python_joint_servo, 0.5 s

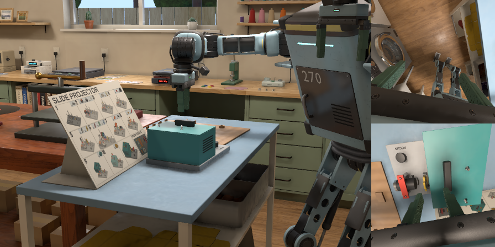R joints 105 48 -84 101 87 -93 98, 497 -251 984, 0 0 -100, 70 71 0, 41. L joints 143 68 -86 123 -59 111 -110, 333 314 1198, 0 0 -100, 15 -99 0, 110. Torso joints 459. Base. Camera 1175 1206 1282, -42 -88 -22, -90 43 0
right.servo_j([1.826, 0.838, -1.462, 1.771, 1.516, -1.621, 1.706])
right.gripper.move(0.041)
left.servo_j([2.492, 1.179, -1.506, 2.139, -1.037, 1.933, -1.924])
left.gripper.move(0.110)
torso.move(0.459)
base.move(0.000, 0.000, 0.000)

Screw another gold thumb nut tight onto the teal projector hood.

right.servo_j([1.794, 1.145, -1.467, 1.858, 1.518, -1.571, 1.169])
